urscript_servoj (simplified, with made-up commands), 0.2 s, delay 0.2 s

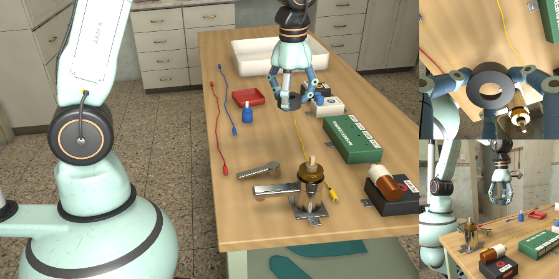R joints 68 15 101 10 61 65, 174 -428 180, 0 0 -100, -74 -68 0, 50, tips 0 -32 145, 29 18 146, -28 17 146. Torso joints 246. Base. Camera -596 -329 562, 84 11 -54, 9 -99 -7
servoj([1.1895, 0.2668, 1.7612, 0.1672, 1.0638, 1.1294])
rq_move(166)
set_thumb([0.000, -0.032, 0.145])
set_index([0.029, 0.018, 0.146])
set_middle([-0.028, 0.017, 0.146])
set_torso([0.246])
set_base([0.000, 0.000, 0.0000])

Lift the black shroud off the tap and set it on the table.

servoj([1.0794, 0.3742, 1.8004, 0.1818, 0.9045, 1.3241])
rq_move(192)
set_thumb([0.000, 0.011, 0.117])
set_index([-0.022, -0.013, 0.100])
set_middle([0.022, -0.014, 0.098])
set_base([0.000, 0.000, 0.0002])
